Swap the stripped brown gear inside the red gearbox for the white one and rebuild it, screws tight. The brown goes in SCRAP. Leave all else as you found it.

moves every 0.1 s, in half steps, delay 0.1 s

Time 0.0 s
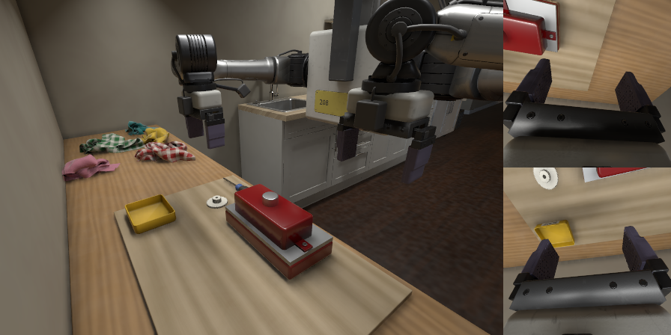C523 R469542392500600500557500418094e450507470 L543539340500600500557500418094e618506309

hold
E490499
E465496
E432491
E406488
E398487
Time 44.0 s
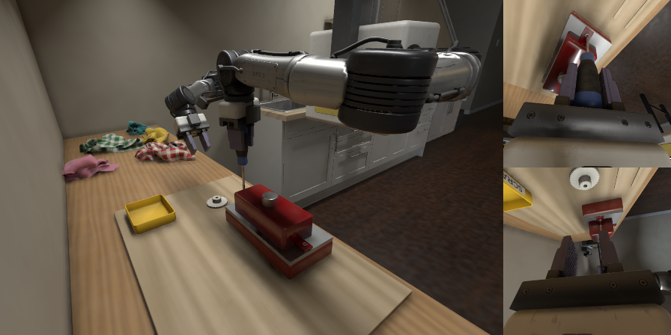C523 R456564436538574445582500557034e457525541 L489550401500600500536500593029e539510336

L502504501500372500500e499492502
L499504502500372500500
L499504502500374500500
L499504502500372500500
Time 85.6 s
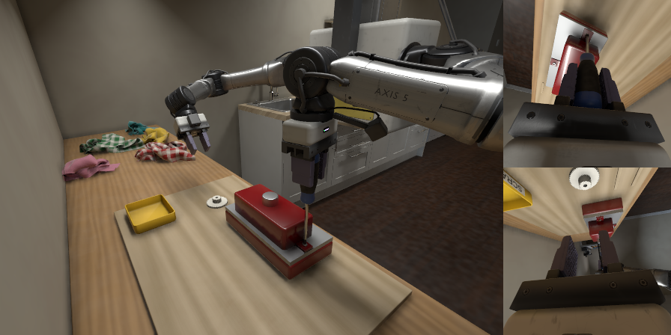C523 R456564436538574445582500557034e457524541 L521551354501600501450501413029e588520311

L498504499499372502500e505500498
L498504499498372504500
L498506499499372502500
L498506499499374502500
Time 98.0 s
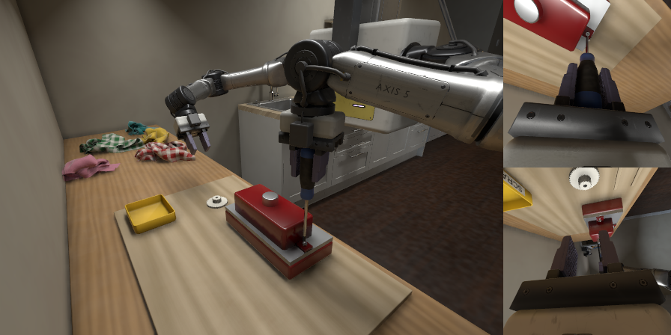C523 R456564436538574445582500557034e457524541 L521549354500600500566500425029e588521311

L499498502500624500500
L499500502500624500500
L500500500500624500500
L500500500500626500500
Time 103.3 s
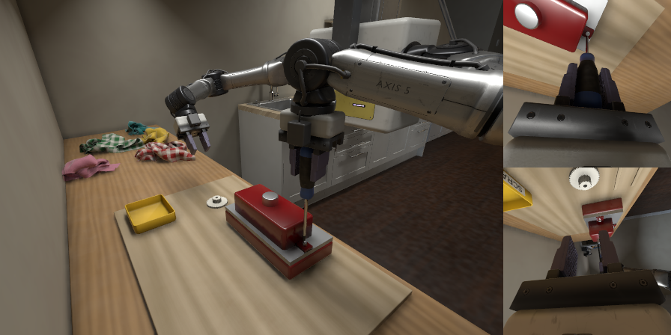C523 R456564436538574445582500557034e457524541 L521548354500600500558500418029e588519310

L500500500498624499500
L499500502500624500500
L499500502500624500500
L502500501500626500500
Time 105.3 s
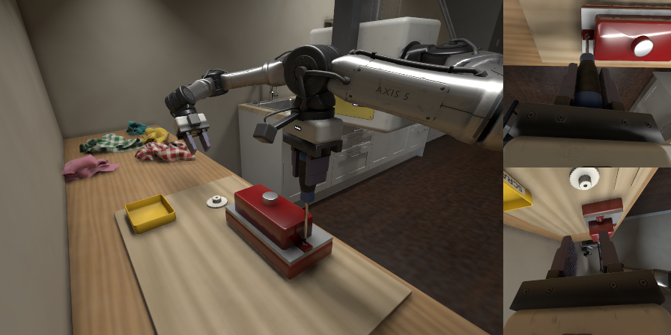C523 R456564436538574445582500557034e457524541 L521550354500600500458500591029e588520311

L499506502499402502500
L499506502500376500500
L497506501500374500500
L497506501499372502500
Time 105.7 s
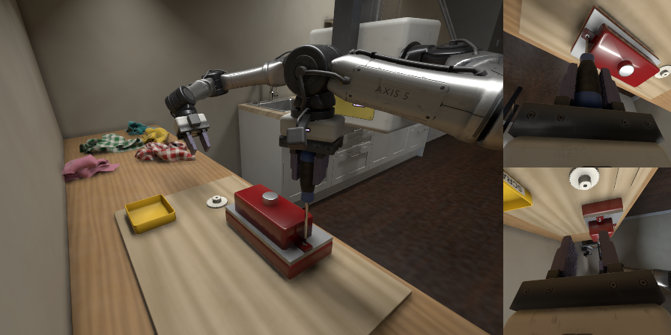C523 R456564436538574445582500557034e457524541 L521550354501600500407501537029e588520311

L499506502499372502500e503500499
L497506501499372502500
L498506499499372502500
L498506499499372502500
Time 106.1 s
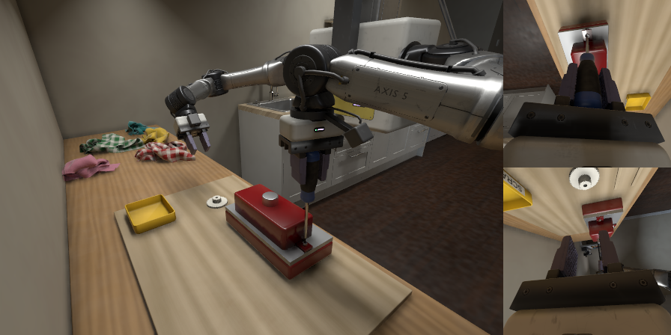C523 R456564436538574445582500557034e457524541 L521550355501600500413501452029e588520311

L498506499499374502500
L498506499499372502500e503500499
L498506499499372502500
L498506499498372504500
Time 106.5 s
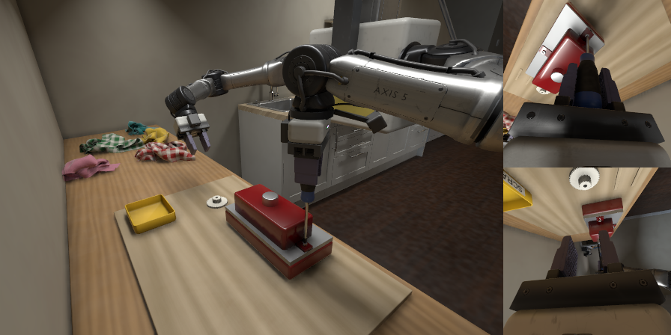C523 R456564436538574445582500557034e457524541 L521550354501600501482501402029e588520311

L498506499498374504500
L498506499497374501500
L496506498499372502500
L499506497499372502500e502498501
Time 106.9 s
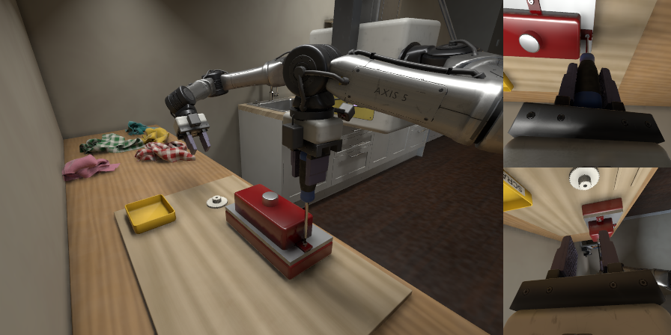C523 R456564436538574445582500557034e457524541 L521550354501600501564500423029e588521311

L499506497496372503500
L501506498496372503500
L499506497497372501500
L499506497497372501500
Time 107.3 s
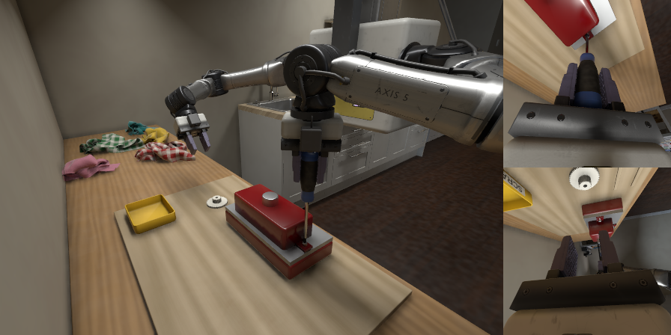C523 R456564436538574445582500557034e457524541 L521550354500600501600500501029e588521311

L501504498497380501500
L500496500497422501500
L500488500497474501500
L498486499497542501500e496486500
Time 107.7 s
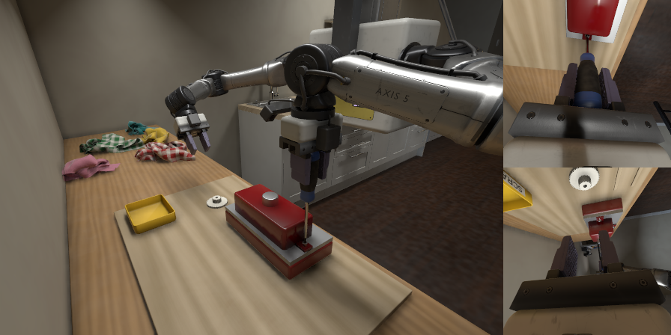C523 R456564436538574445582500557034e457524541 L521549354500600500585500553029e588521311

L498492499500592500500e498488499
L500498500500618500500
L500500500500624500500
L500498500500624500500
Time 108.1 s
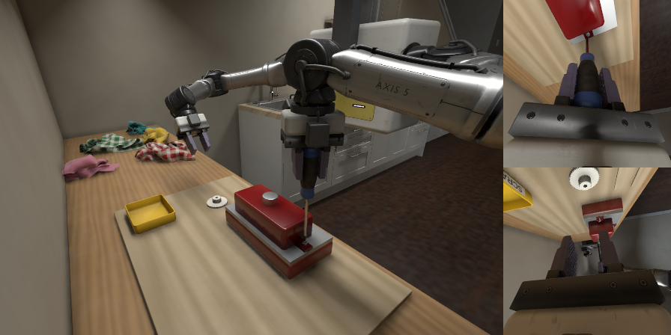C523 R456564436538574445582500557034e457524541 L521548354500600500598500481029e588520311

L498500499500624500500
L498500499500626500500
L499500502500626500500
L499500502500624500500e497492501
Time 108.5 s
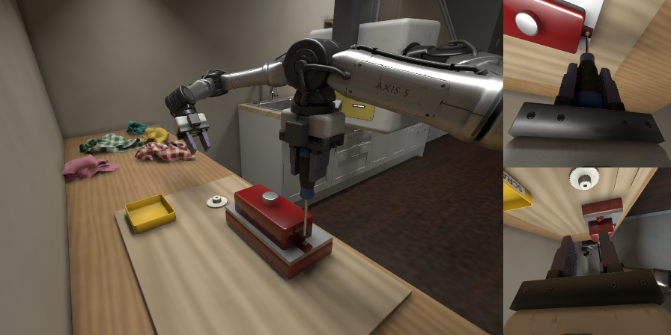C523 R456564436538574445582500557034e457524541 L521548354500600500548500412029e587521311

L499500502498624499500
L500498500498624499500
L502500501500626500500
L502500501500626500500
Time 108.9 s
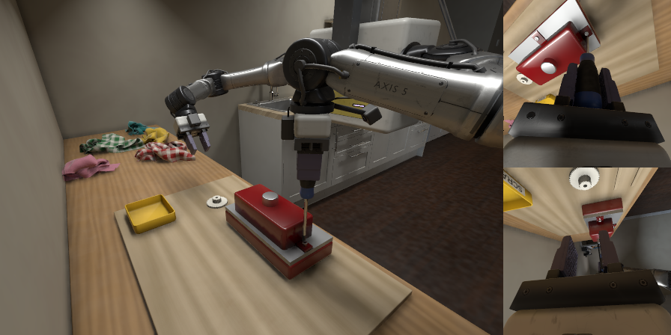C523 R456564436538574445582500557034e457524541 L521548354500600500463500407029e587520311

L500500500500624500500
L500500500500624500500
L500500500500624500500
L502500501500626500500e500494500
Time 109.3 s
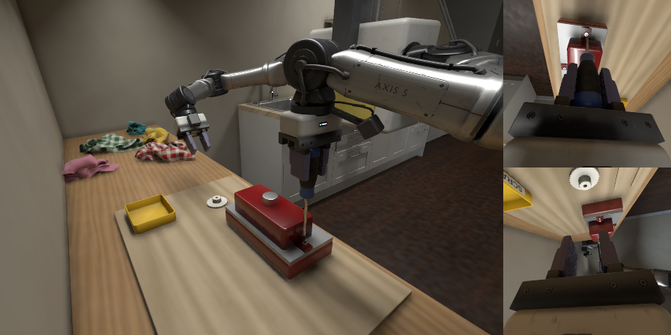C523 R456564436538574445582500557034e457524541 L521548355500600500405500469029e587521311

L502498501500626500500
L501498498500624500500
L501500498500624500500
L500504500500626500500
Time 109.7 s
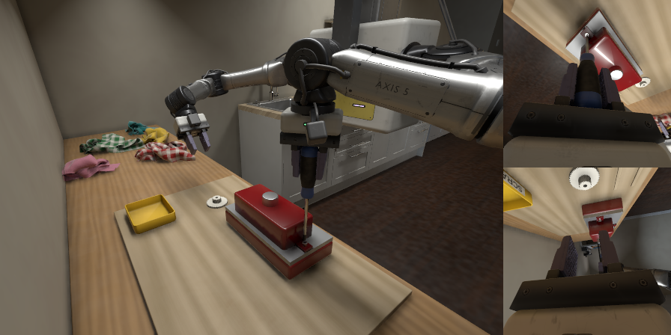C523 R456564436538574445582500557034e457524541 L521548354500600500416500554029e588520311

L500506500500618500500
L500510500500576500500
L500512500499530502500
L500510500
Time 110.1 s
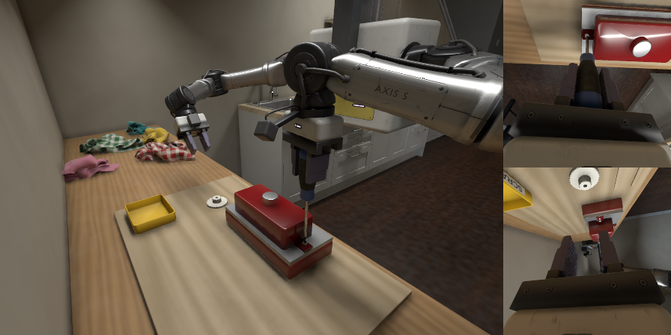C523 R456564436538574445582500557034e457524541 L521550354500600500457500590029e588521311

hold
L500506500500500500500
hold
L500506500500492500500
L500506500500450500500e503498499
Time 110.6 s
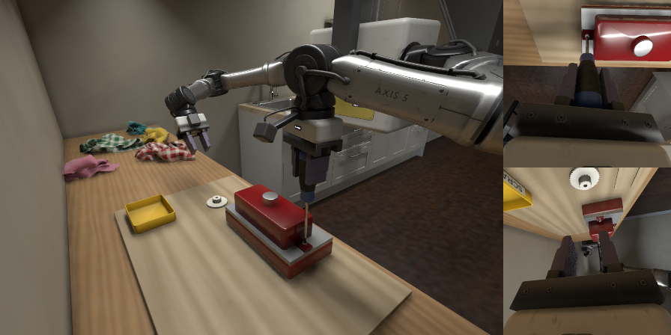C523 R456564436538574445582500557034e457524541 L521550354500600500458500591029e588522311

L500506500499404502500
L502506501499380502500
L500506500500374500500
L500506500500372500500
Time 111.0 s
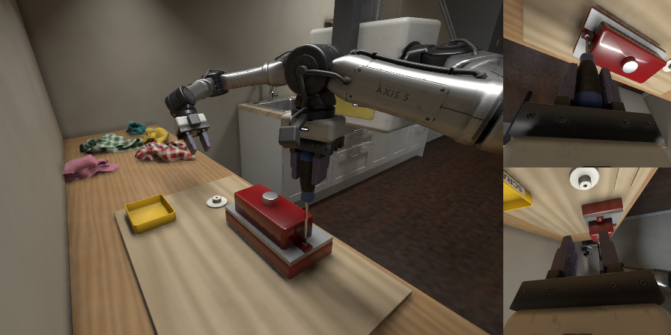C523 R456564436538574445582500557034e457524541 L521550354500600500412500547029e588522311

L500506500500372500500e500498500
L499506502499374502500
L499506502499372502500
L499506502499372502500
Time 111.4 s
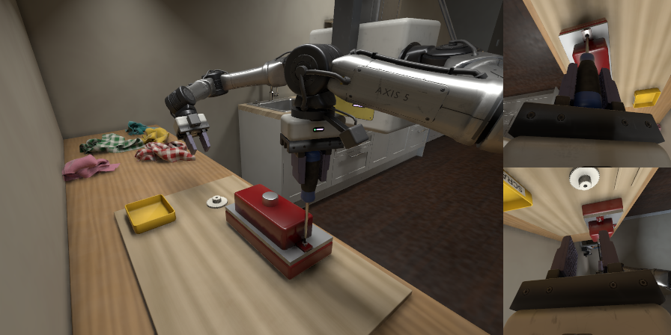C523 R456564436538574445582500557034e457524541 L521550354500600500408500462029e588521311

L500506500500374500500
L500506500500374500500
L500504500499372502500
L499504502499372502500e503502499
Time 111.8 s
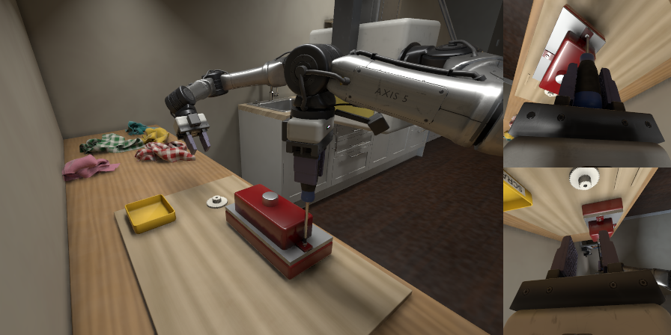C523 R456564436538574445582500557034e457524541 L521550354500600500471500404029e588522311

L499504502499372502500e504488497
L500504500500374500500e504478497
R501500498502500501488 L500504500500374500500
R507502495505500503500 L500504500499372502500e503494499
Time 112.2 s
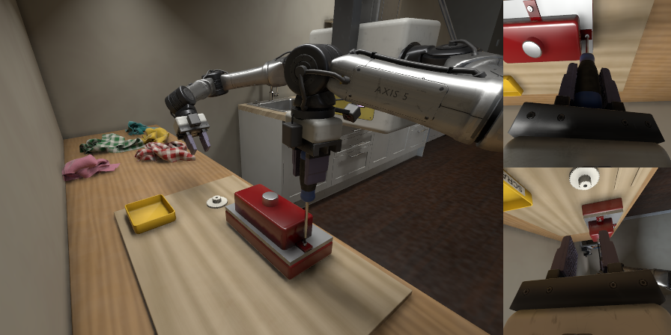C523 R456564436538575445582500557034e457524541 L521550355500600500555500417029e588519310

R513504489508500506500 L500504500499372502500
R525506479517500511500 L500504500500372500500
R535508468524502515500 L498504499500372500500e504498497
R541508460528502519500 L498504499500374500500
